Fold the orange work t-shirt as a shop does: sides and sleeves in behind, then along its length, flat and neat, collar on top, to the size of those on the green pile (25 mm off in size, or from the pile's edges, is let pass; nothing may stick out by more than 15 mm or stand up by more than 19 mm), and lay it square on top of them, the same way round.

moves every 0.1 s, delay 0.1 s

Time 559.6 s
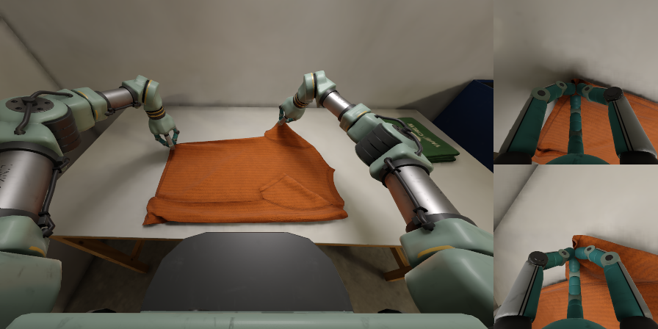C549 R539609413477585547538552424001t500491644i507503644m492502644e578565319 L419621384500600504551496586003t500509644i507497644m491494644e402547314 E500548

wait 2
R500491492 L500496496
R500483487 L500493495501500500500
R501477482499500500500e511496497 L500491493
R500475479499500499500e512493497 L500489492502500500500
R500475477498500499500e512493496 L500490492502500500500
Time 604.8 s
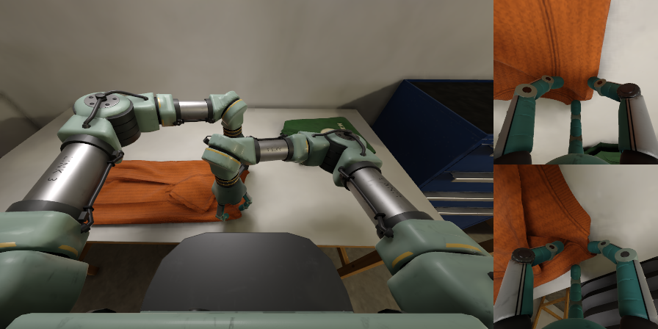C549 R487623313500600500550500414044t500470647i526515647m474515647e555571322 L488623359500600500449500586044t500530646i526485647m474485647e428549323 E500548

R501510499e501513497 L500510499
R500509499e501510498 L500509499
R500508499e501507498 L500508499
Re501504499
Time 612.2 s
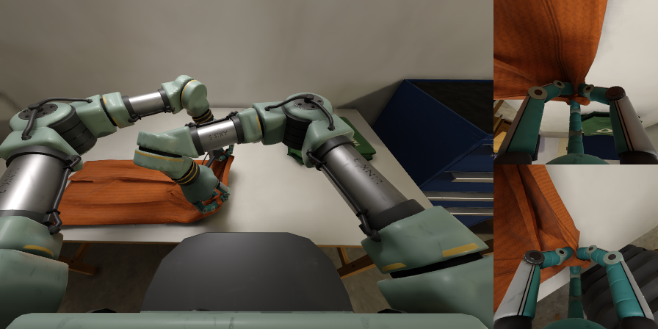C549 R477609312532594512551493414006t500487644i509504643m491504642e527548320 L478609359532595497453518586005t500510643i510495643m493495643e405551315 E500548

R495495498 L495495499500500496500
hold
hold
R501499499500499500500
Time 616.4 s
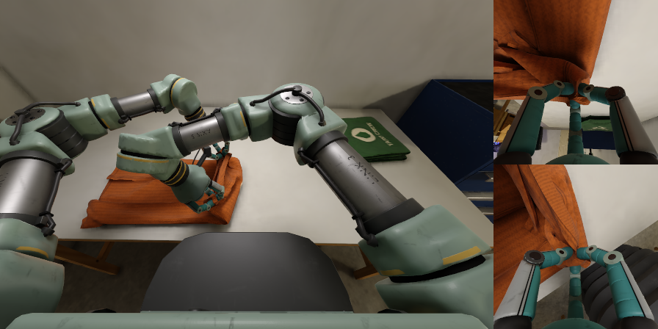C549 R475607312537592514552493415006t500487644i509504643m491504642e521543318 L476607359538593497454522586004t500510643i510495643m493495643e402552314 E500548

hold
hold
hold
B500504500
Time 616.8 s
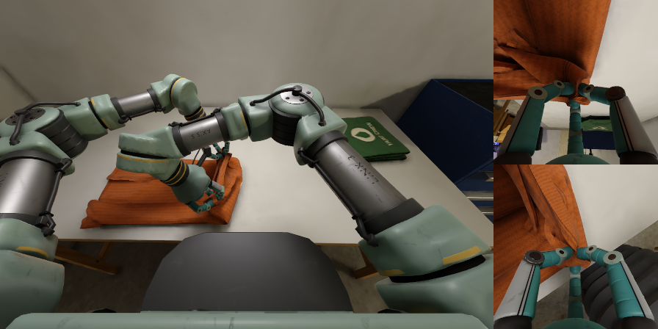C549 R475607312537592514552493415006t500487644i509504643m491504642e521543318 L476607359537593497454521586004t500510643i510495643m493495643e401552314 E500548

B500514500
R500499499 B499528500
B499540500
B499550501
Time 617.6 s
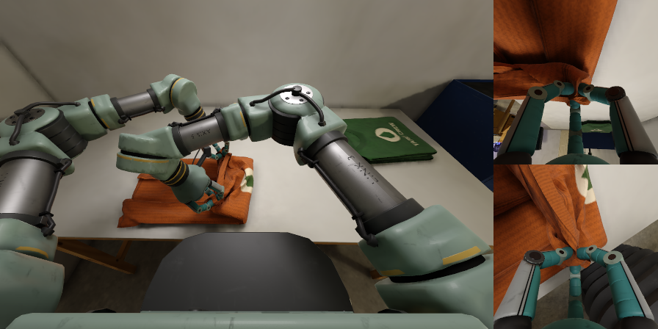C549 R475608312537592514552493415006t500487644i509504643m491504642e525543318 L476607359538593497454522586004t500510643i510495643m493495643e405552314 E500548

B499542500
B500532500
B500519501
hold
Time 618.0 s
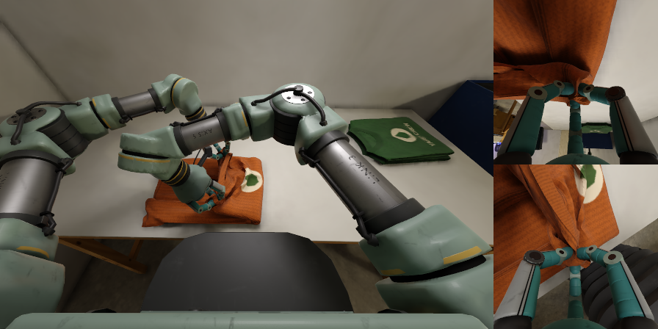C549 R476607312537592514552493415006t500487644i509504643m491504642e524543318 L477607359538593497454522586004t500510643i510495643m493495643e404552314 E500548

hold
hold
hold
hold
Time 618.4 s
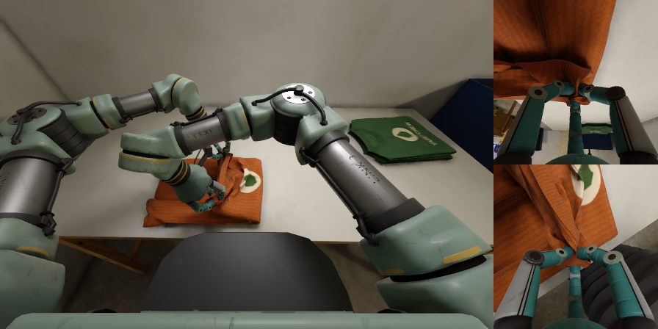C549 R475607312536592514552493415006t500487644i509504643m491504642e521543318 L476607359537593497454521586004t500510643i510495643m493495643e401552314 E500548

hold
hold
hold
hold
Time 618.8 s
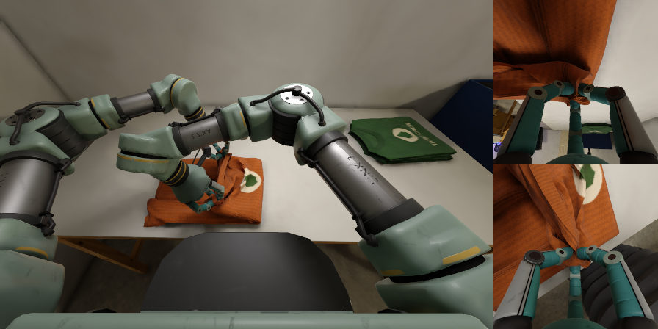C549 R475607312537592514552493415006t500487644i509504643m491504642e521543318 L476607359538593497454522586004t500510643i510495643m493495643e402552314 E500548

hold
hold
hold
B500502500
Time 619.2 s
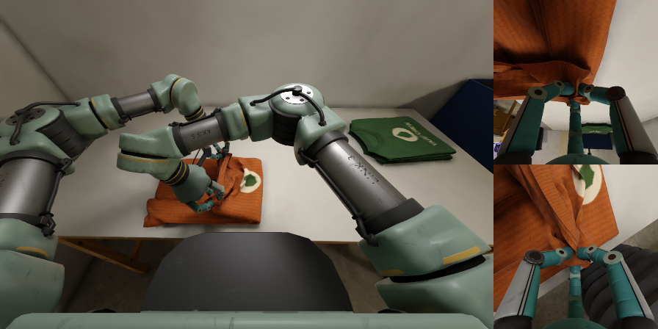C549 R475607312537592514552493415006t500487644i509504643m491504642e521543318 L476607359537593497454521586004t500510643i510495643m493495643e401552314 E500548

B500510500
B500523500
R498499499 B500537500
B500548500
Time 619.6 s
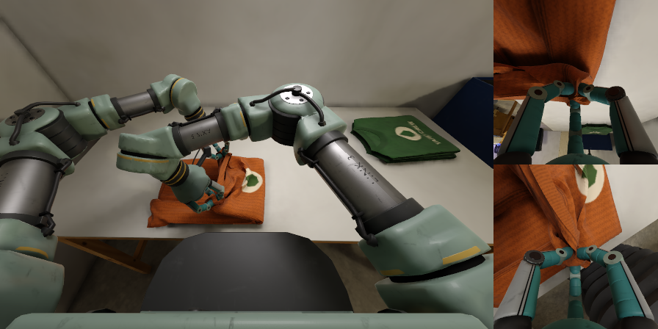C549 R474607312536592514552493415006t500487644i509504643m491504642e520543318 L475607359537593497454521586004t500510643i510495643m493495643e400552313 E500548

B500554500
B500556499
B500553499
B500546499
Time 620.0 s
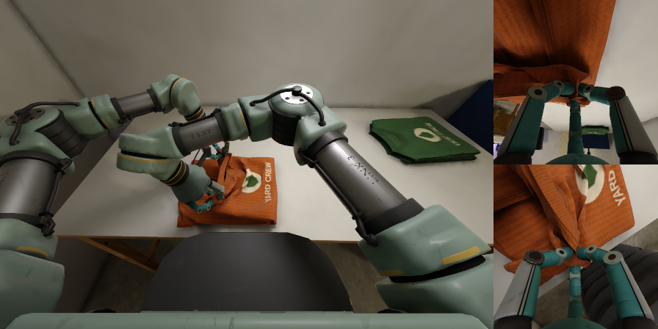C549 R475608312537592514552492415006t500487644i509504643m491504642e525543318 L476608359538593497454522586004t500510643i510495643m493495643e405552313 E500548

B500536500
B500524500
hold
hold
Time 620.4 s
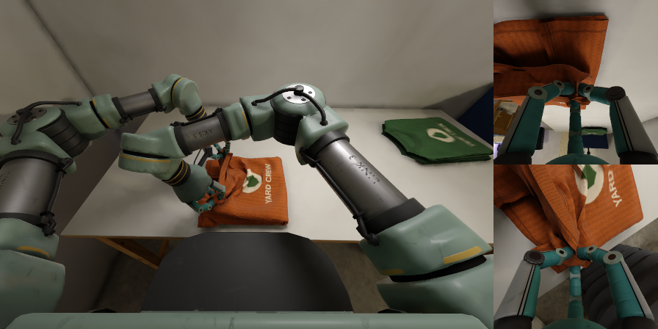C549 R476607312537592514552492415006t500487644i509504643m491504642e524543318 L477607359538593497454522586004t500510643i510495643m493495643e404552314 E500548

hold
hold
hold
hold
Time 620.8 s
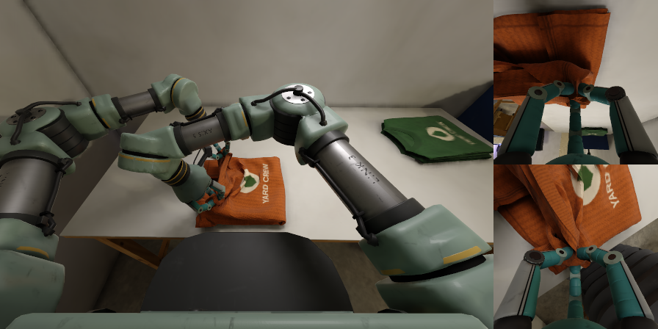C549 R475607312536592514552493415006t500487644i509504643m491504642e521543318 L476607359537593497454521586004t500510643i510495643m493495643e401552314 E500548

hold
hold
hold
hold
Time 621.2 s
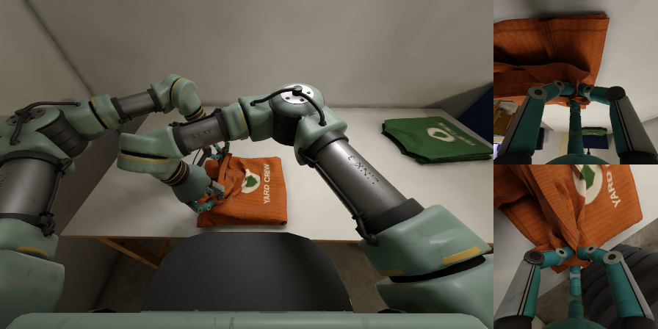C549 R475607312537592514552493415006t500487644i509504643m491504642e521543318 L476607359537593497454522586004t500510643i510495643m493495643e401552314 E500548

hold
hold
hold
hold
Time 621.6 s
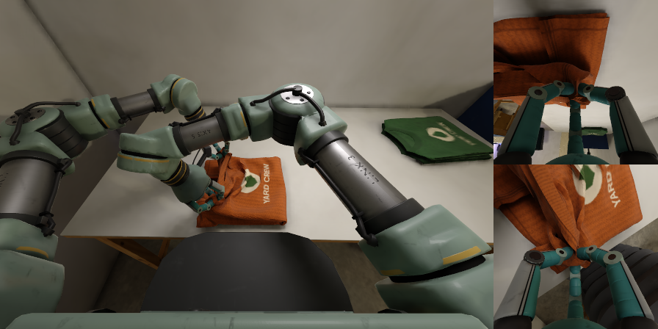C549 R475607312537592514552493415006t500487644i509504643m491504642e521543318 L476607359537593497454521586004t500510643i510495643m493495643e401552314 E500548

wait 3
R502499499 L502499499
B500501500
R504499499 L504499499 B500502500
R505499499 L504498499 B500504500
R506498499 L506498499 B500505500
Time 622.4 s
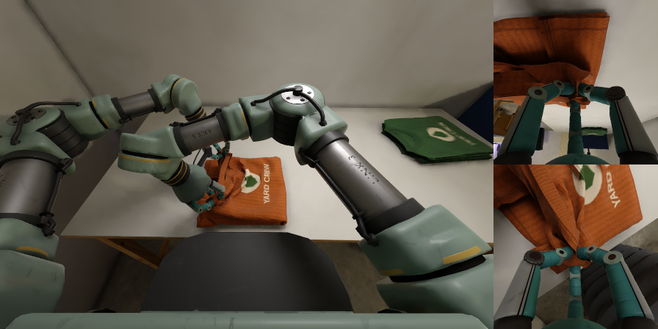C549 R475608312537592514552493415006t500487644i509504643m491504642e521543318 L476607359537593497454521586004t500510643i510495643m493495643e401552314 E500548

R507498499 L507498499 B500505500
R508498499 L508498499 B500506500
R510499499 L510498499 B500507500
R511499499 L511499499 B500509500
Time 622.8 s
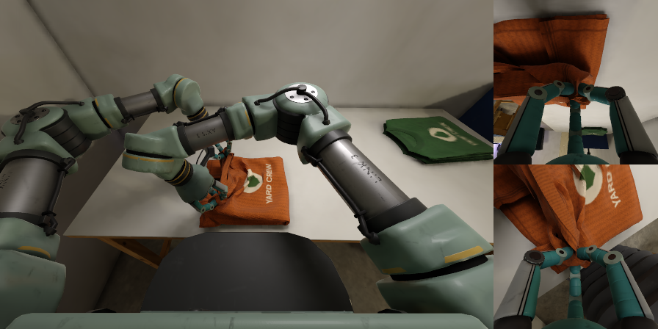C549 R477607312537592514552493415006t500487644i509504643m491504642e523543319 L478607359537593497454521586004t500510643i510495643m493495643e403552314 E500548

R511499498 L511499499 B500509500
R513499498 L513499499 B500510500
R514498498 L514498499 B500511500
R516498499 L516498499 B500512500
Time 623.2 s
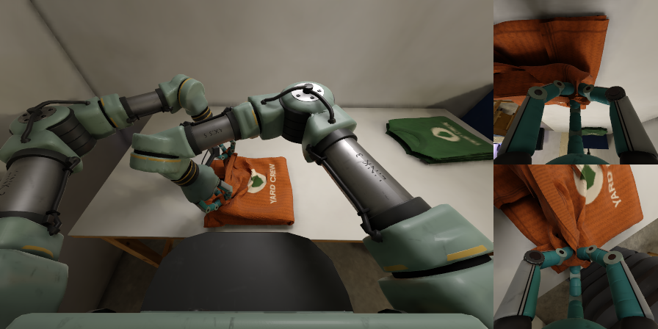C549 R481607312537592514552493415006t500487644i509504643m491504642e526543320 L481607359537593497454521586004t500510643i510495643m493495643e405552316 E500548

R516498499 L516498499 B500512500
R517499499 L517499499 B500513500
R518499499 L519499499 B500514500
R519499499 L519499499 B500515500
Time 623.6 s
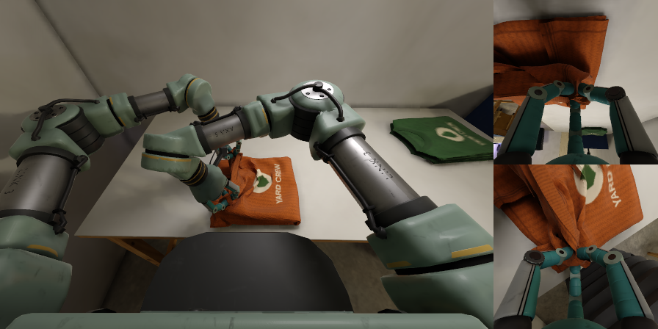C549 R486607312537592514552493415006t500487644i509504643m491504642e531543321 L486607359537593497454521586004t500510643i510495643m493495643e409552317 E500548

R519499499 L519498499 B500515500
R520499499 L520498499 B500516500
R521499499 L521498499 B500516500
R521498499 L522499499 B500517500
